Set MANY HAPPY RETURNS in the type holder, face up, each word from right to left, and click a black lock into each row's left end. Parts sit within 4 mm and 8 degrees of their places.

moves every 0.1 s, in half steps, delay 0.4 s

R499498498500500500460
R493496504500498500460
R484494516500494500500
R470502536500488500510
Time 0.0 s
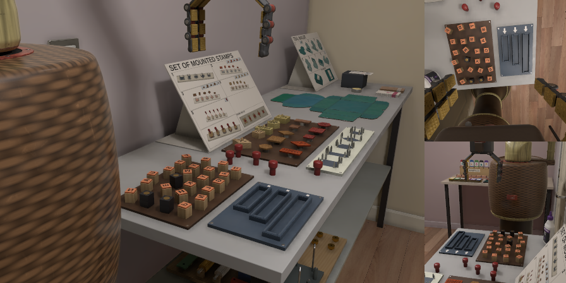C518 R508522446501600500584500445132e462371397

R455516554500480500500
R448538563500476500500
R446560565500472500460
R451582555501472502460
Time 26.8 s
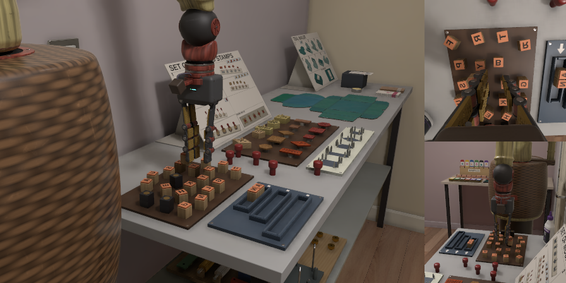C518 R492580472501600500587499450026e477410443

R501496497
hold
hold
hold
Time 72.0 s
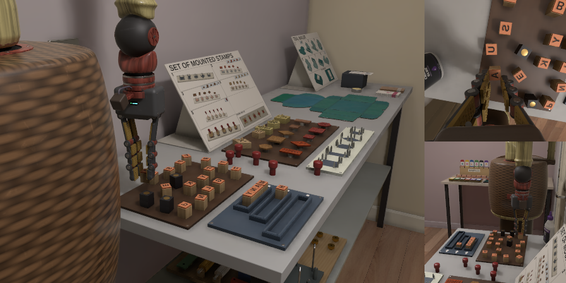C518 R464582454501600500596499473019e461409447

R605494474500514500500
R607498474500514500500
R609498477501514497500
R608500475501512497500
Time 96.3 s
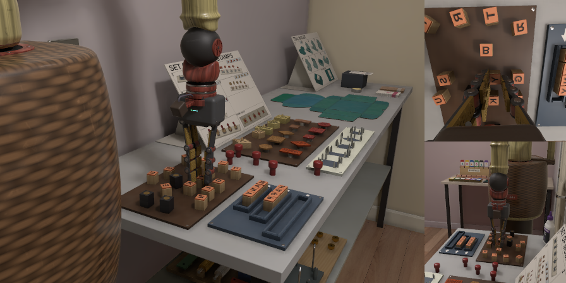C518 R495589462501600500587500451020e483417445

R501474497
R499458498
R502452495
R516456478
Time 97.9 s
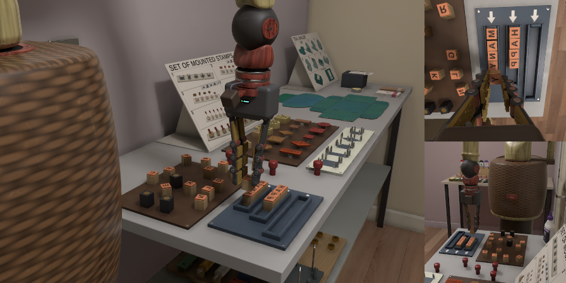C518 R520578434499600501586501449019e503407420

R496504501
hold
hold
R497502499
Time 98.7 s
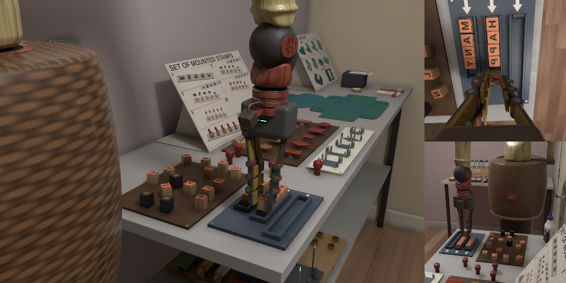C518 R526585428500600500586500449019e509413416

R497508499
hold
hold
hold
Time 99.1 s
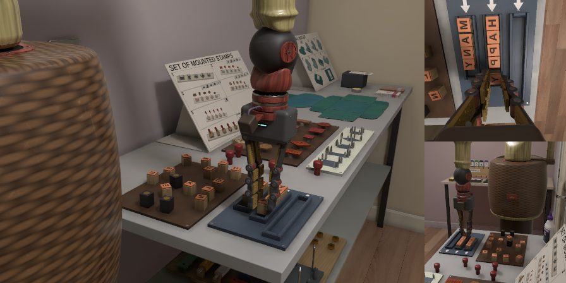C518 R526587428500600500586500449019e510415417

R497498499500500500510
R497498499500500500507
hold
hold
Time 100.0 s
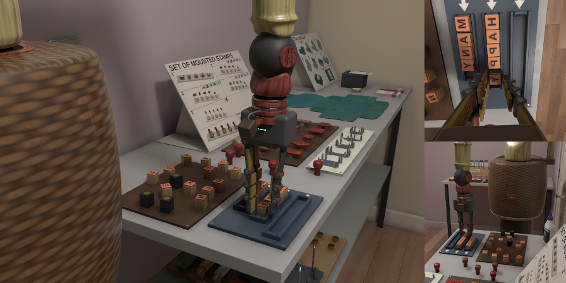C518 R526589428500600500586500449027e511416417

R487462543499530498500
R480472577500554500500
R476482601500578500500
R472488615500592500500
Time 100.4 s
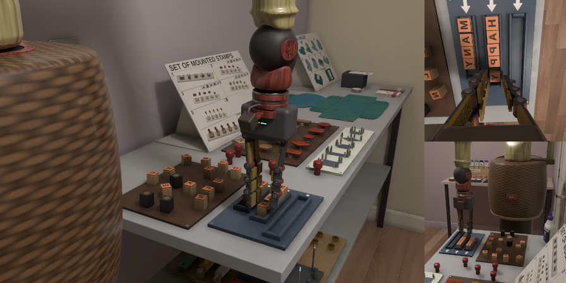C518 R526586428500600500586500449026e510413417

R471492618500596500500
R472496615501598502500
R474500608503598501500
R477504588502586499500
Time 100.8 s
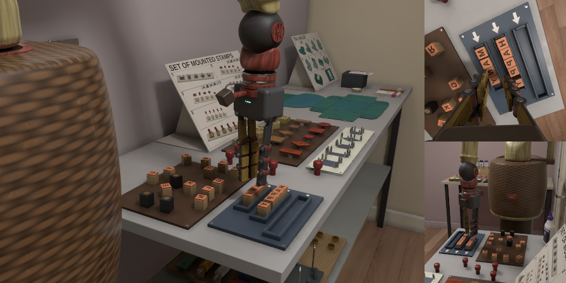C518 R523580442501600500562500422027e501409424

R485508560502568499500
R492506532502544499500
R497502510503520501500
hold
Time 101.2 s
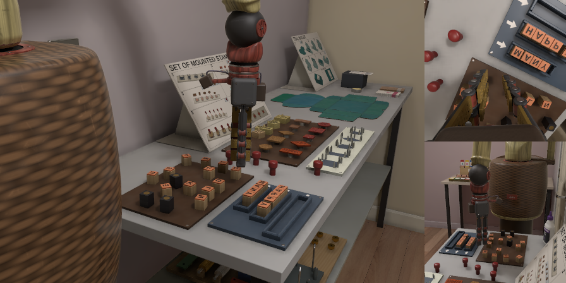C518 R516580469500600500489500401027e491413437

hold
hold
hold
R501498497
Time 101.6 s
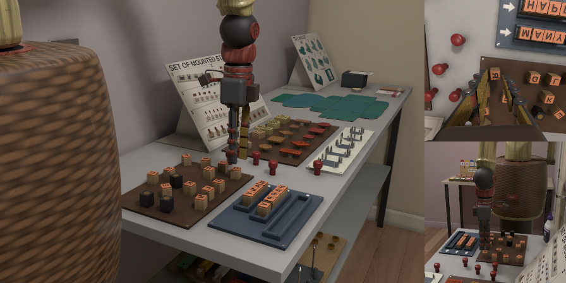C518 R515582476500600500463500407027e488416441

hold
R501498496
hold
hold
hold
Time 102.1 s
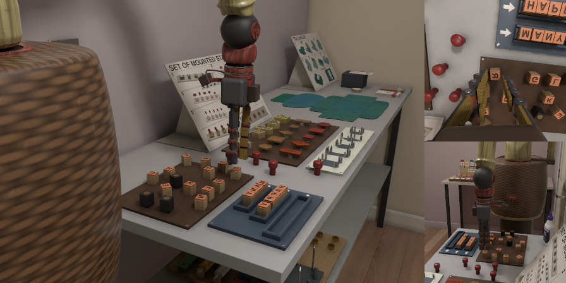C518 R515582476500600500463500407027e488416441

R501510497
R501524497500502500500
R499530498
R500524500502500499485
R499516498
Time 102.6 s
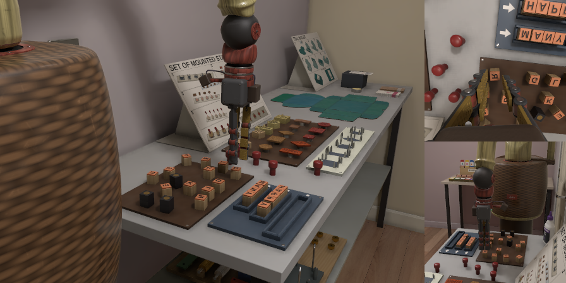C518 R515582475500600501463500407027e489416441

R499510496
hold
hold
hold
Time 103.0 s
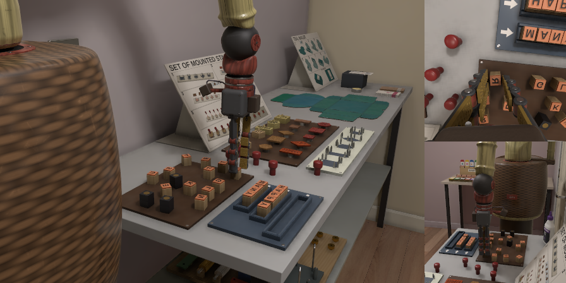C518 R515588476500600501463501407026e490421443

hold
hold
R501486497
R501474497
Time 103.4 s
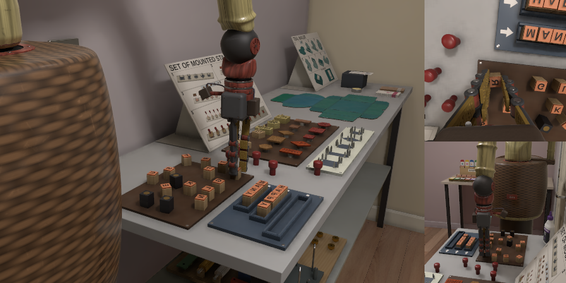C518 R515589475500600501463501407020e490422443

R499458498
R500452494498504501500
R518456479498518501500
R538468462500536500500
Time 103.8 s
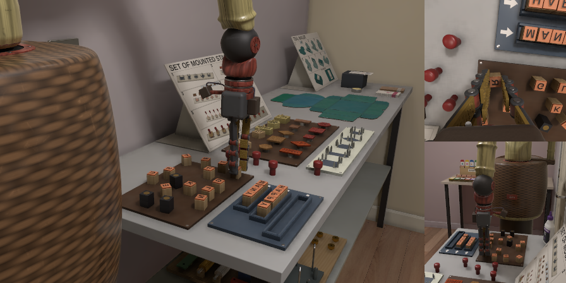C518 R515588476500600501463501407019e490422443

R549482447500562500500
R554488441500584500500
R554492441498594501500
R552494442498598501500
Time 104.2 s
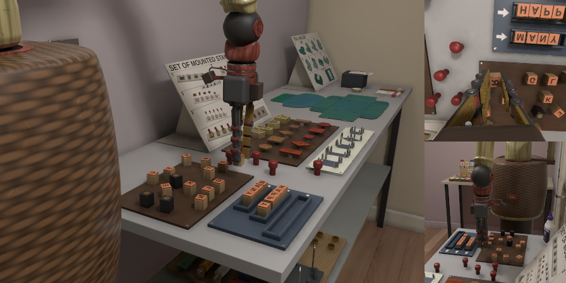C518 R516580474500600501458501409019e489415440

R552498442499598498500
R552500442499598498500
R553502444498598501500
R551504444498594501500
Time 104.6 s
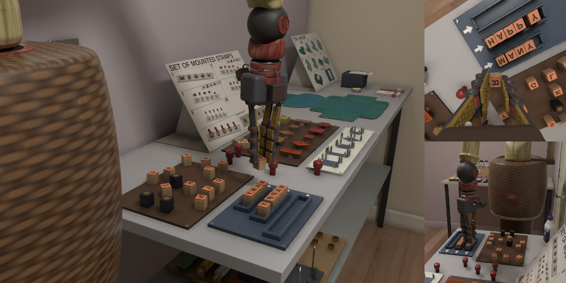C518 R529578461500600501412500452019e497412431

R548510448499574498500
R540516457499550498500
R521524474499524498500
R506526492499508498500
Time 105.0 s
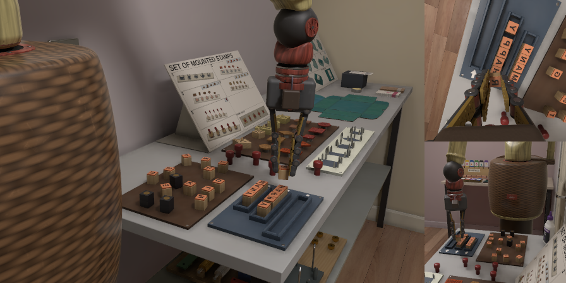C518 R540578449499600500402499522019e505413423

R497518499
hold
hold
R497494499
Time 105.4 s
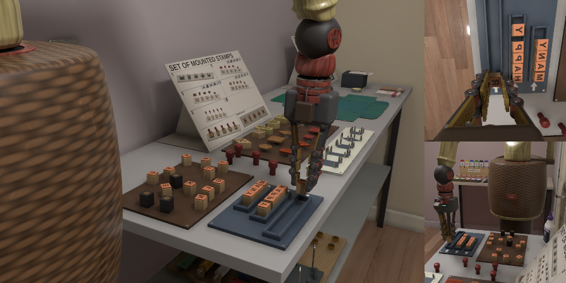C518 R548583442500600501414499551019e511417417

hold
hold
R496496501
R494496502
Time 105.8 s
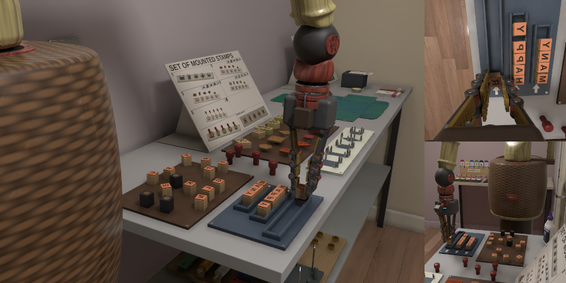C518 R547585442500600500414500551019e512419418

hold
hold
hold
R500502500
R501508502
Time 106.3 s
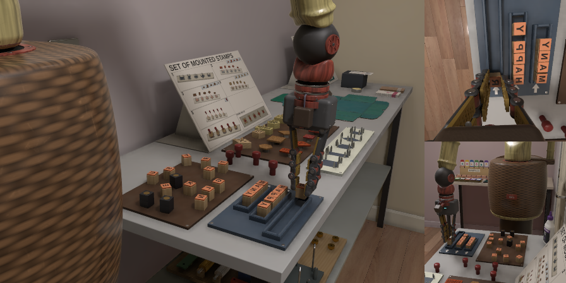C518 R547585442500600500414500551019e512419418

R501510502
R501510502
R499508503
R499506503
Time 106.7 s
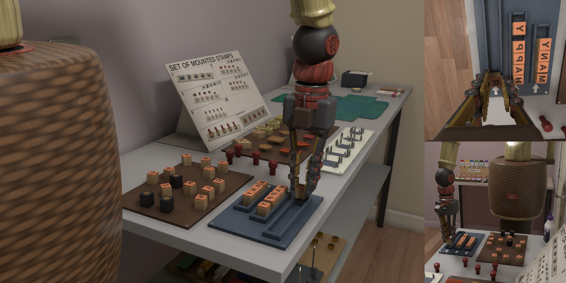C518 R547586442500600500414500551019e512419418

R499502503
hold
hold
hold
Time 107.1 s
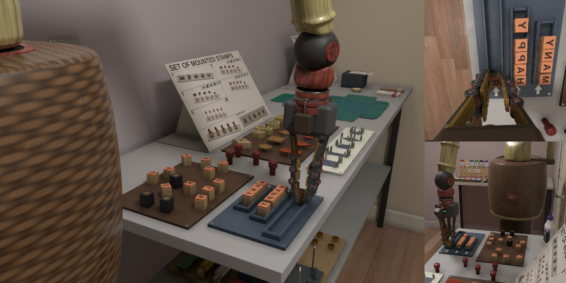C518 R548588443500600500414500551019e513422419

R498496501500500500510
R498496501500500500507
hold
hold
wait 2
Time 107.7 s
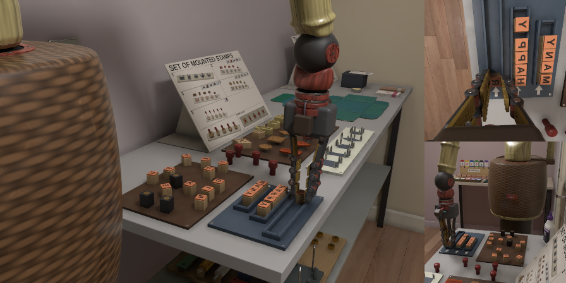C518 R548589443500600500414500551019e513423419

hold
hold
R497486497
R497468499
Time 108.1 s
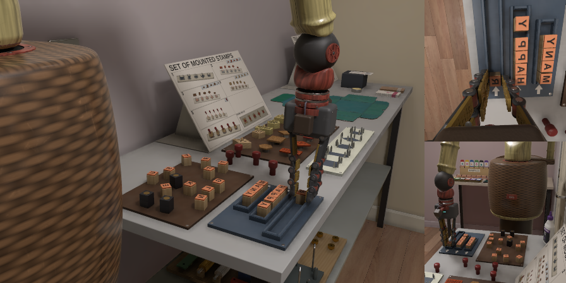C518 R548589443500600500414500551027e513423419

R481458500500498500500
R450464502500492500500
R424474505500484500500
R410482508500474500500
R405490507500466500500
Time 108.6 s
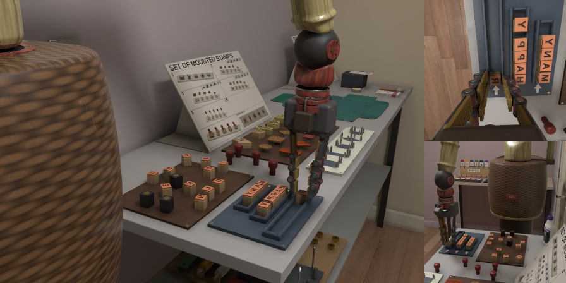C518 R548586443500600500414500551027e512421418

R405494507500464500500
R407494507500462500500
R405494505500462500500
R405494505501462502500
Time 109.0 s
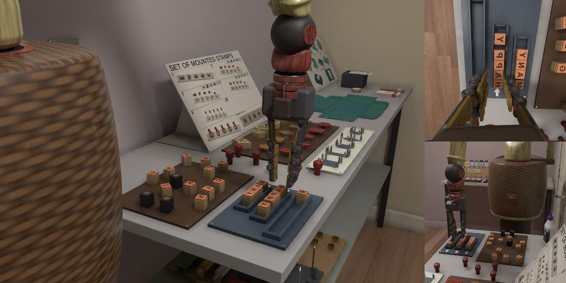C518 R535581444500600500409500541027e505413421

R405496507501462502500
R405498507501462502500
R405500507500462500500
R407500507500464500500
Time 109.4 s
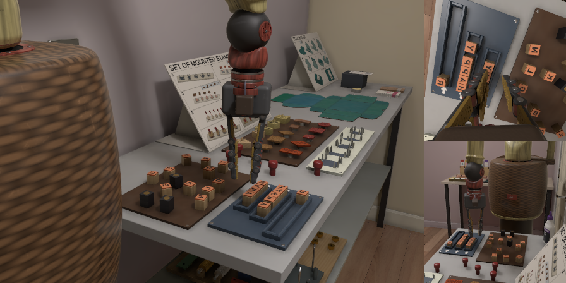C518 R515580446501600500401501515027e496409428

R409502506500464500500
R422504506500470500500
R442506503500480500500
R466506501501490502500
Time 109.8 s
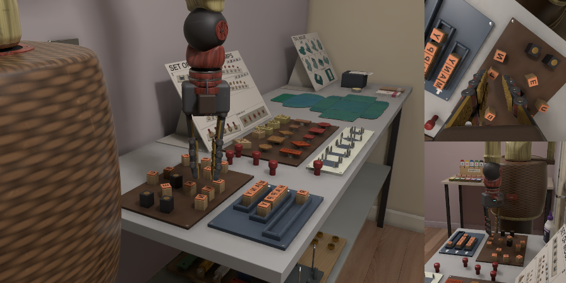C518 R495580448501600501401501487026e485407435

R489502499501496502500
hold
hold
R499498496
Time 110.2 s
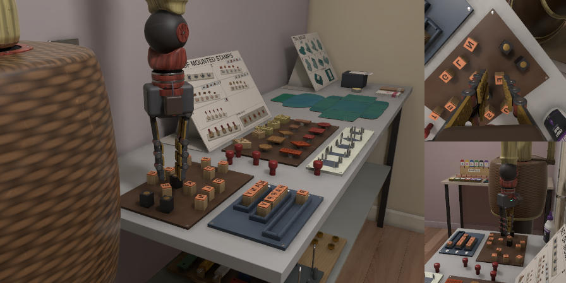C518 R478582449501600501406501466027e474408442

hold
hold
R499508498
R500520500
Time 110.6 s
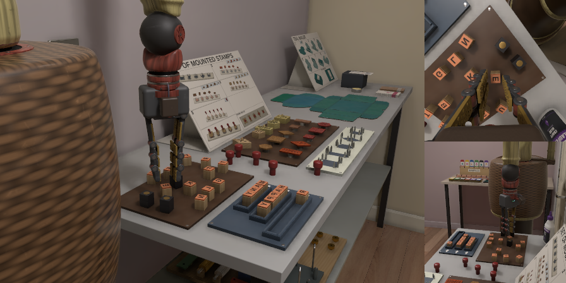C518 R477582450500600501407501464027e473408443

R499528498
R501524497500500500485
R501518496
R502508499
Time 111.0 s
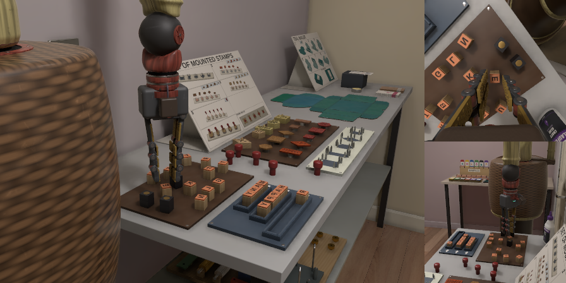C518 R476583450500600501406501465027e473409444

R499504498
hold
hold
R501496497
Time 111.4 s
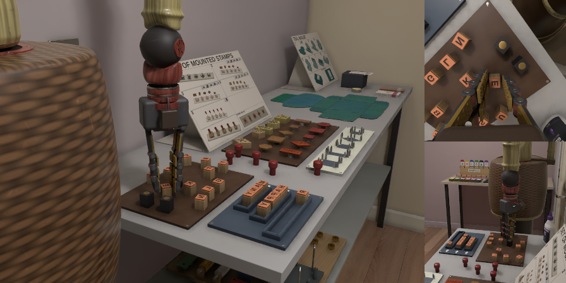C518 R476589450500600501406500465026e474415446

Re505502515
Re505502515
hold
hold
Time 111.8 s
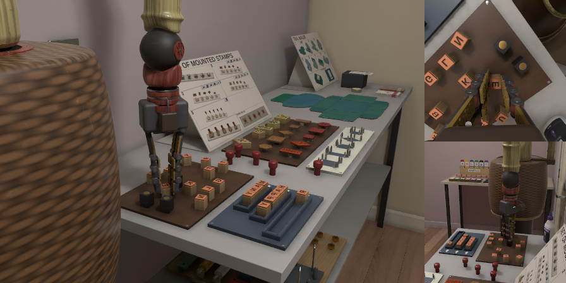C518 R476590450500600501406500465020e474416446

hold
hold
R502498495
hold
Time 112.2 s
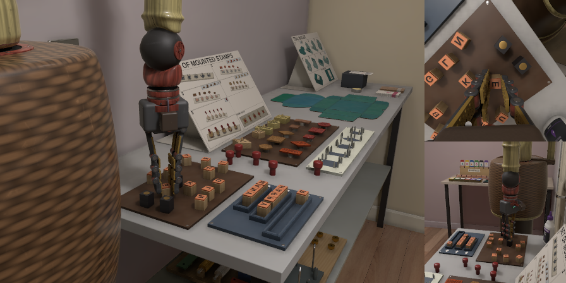C518 R476589450500600501406500465019e474415447

hold
hold
R501486497
R501474497
R499458498
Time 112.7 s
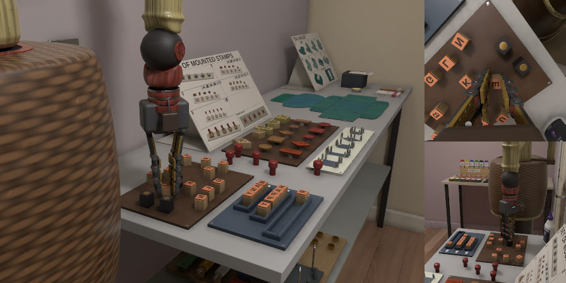C518 R477590450500600501406500465019e475416447

R502452495500498500500
R528458490500486500500
R555472483498472501500
R574482483500450500500
R581488483500428500500
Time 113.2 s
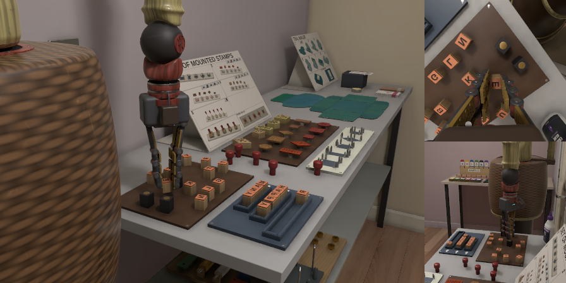C518 R477585450500600501406501465019e474411445

R577492484500420500500
R573492485500422500500
R571492486500420500500
R578492486501412502500
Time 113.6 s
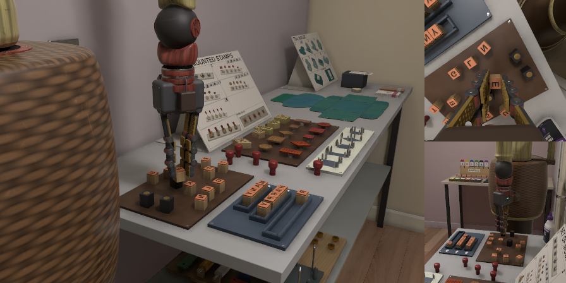C518 R486579447500600501416501446019e480405438

R583496482501406502500
R591496481501394502500
R596498478500388500500
R590500479500396500500
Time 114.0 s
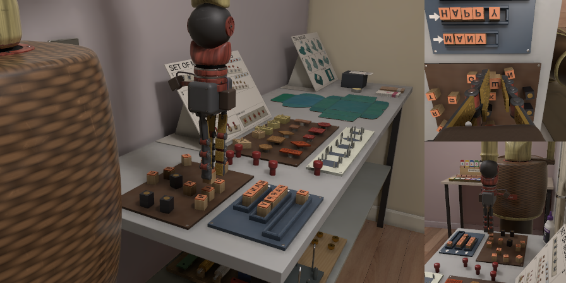C518 R502578444501600501459501409019e491405432

R582502480499406498500
R580504481499410498500
R574506483501426497500
R567512485500448500500
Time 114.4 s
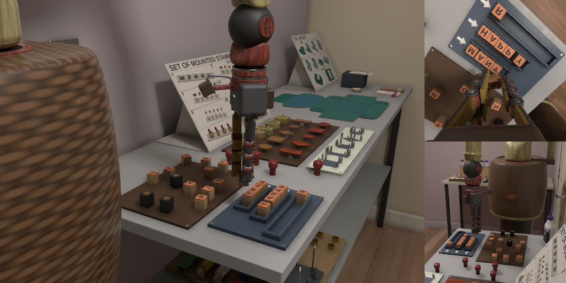C518 R520578440500600501527501404019e501407423

R547518488499470498500
R521526495
R500524500
hold
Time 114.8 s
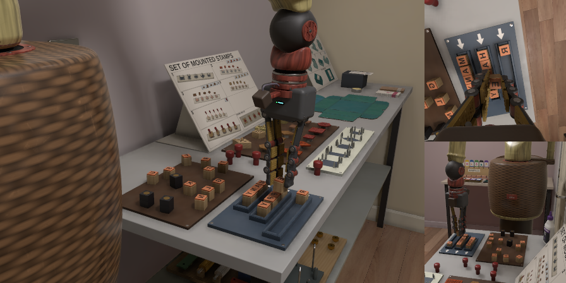C518 R535579437500600500575500434019e509411417

hold
hold
hold
hold
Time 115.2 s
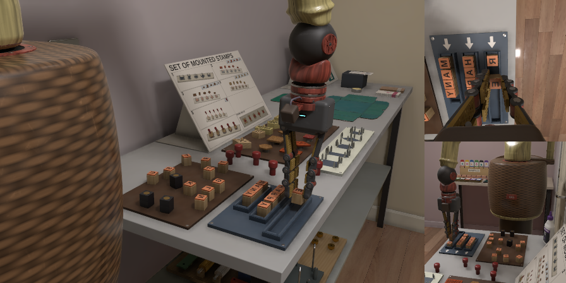C518 R544584435500600500586500449019e513417416

hold
R496496501
hold
hold
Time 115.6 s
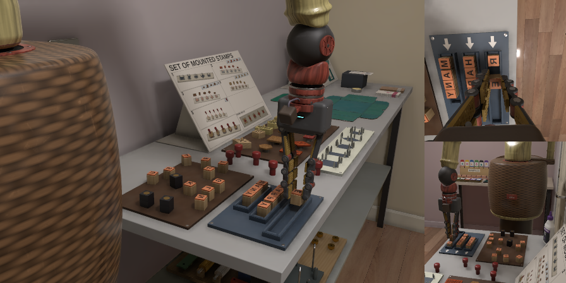C518 R544585435501600500586499449019e513417416

hold
R495504498
R494510496
R494512496
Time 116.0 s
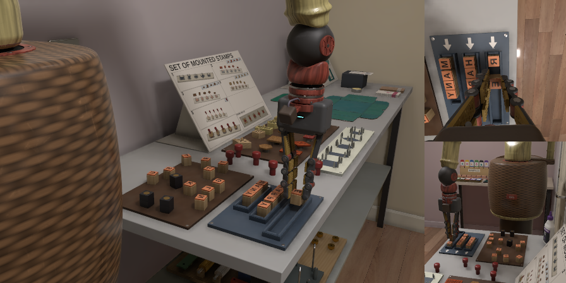C518 R544585435501600500586499449019e513417416

R497508499
R497508499
R497508499
hold
hold
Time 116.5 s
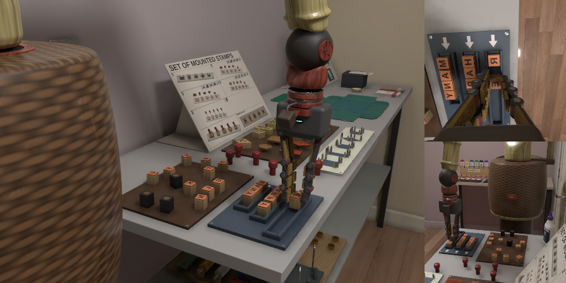C518 R543587435500600500586500449019e513418416

hold
R498498501501498502510
R498496501500498500505
R497496499500500500500
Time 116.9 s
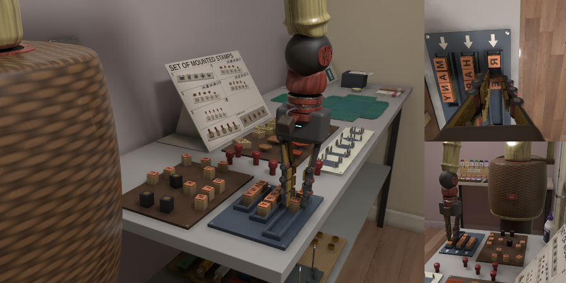C518 R543589435501600500586500449019e514420417

hold
hold
hold
R498494501
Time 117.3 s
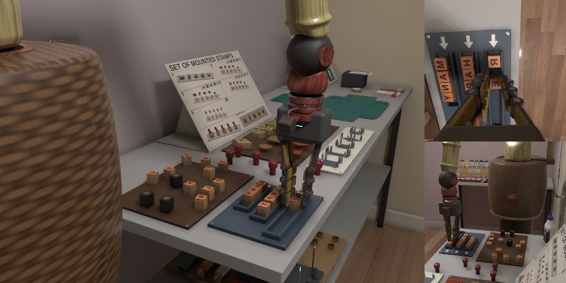C518 R543589435500600500586500449019e514420416

R498478501
R495460504
R480458522500498500500
R461466545500496500500
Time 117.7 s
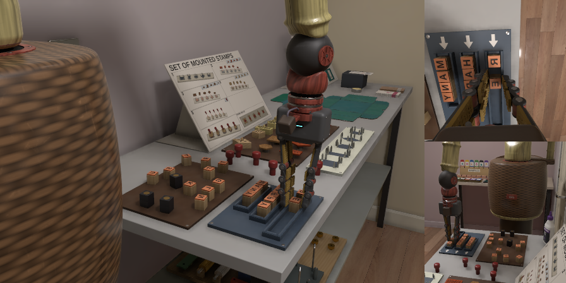C518 R543589435500600500586500449024e514420416

R442476571500494500500
R431482587500494500500
R424490592500492500500
R424492592502492499500
